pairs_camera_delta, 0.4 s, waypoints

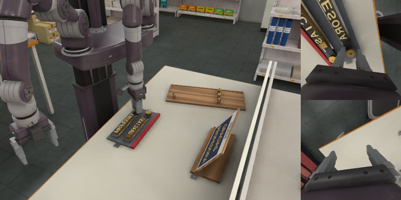R -352 159 798, 2 82 57, 68 -43 59, 94. L -64 39 1206, 2 82 58, -48 -50 72, 35. Base. Camera 751, -2 -82 -57

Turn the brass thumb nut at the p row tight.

R: position x=+0 y=+0 z=+0 | L: position x=+0 y=+0 z=+0 rotation rx=-0.6 ry=-32.0 rz=-22.4 | base forward=+0 left=+0 turn_left=+0.0
